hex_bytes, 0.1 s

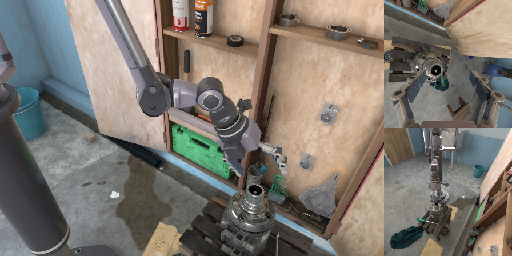R 156 474 435, 52 85 -1, 79 -48 -38, 96. Camera 1197, 0 63 78, 100 0 0

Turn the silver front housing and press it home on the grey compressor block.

7EF7D383D8B47B07FB293
